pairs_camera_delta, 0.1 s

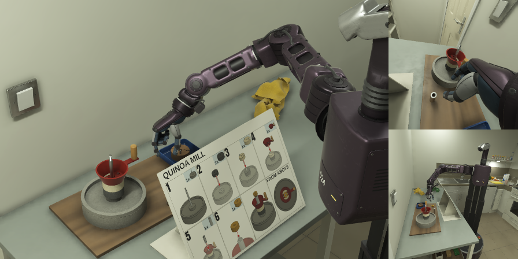R -76 61 1680, 5 97 25, -99 7 -10, 20, tips 13 16 105, 13 62 106, 5 37 63, -8 34 55, -18 33 50. Base. Camera 1175, 1 -82 -57

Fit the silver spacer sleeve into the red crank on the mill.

position x=-3 y=+22 z=+14 rotation rx=-1.9 ry=-8.3 rz=-6.2 grip=+1 thumb thumb_x=-1 thumb_y=+0 thumb_z=+0 index index_x=+0 index_y=+0 index_z=+0 middle middle_x=+0 middle_y=+0 middle_z=+0 ring ring_x=+0 ring_y=+0 ring_z=+0 little little_x=+0 little_y=+0 little_z=+0 | base forward=+0 left=+0 turn_left=+0.0
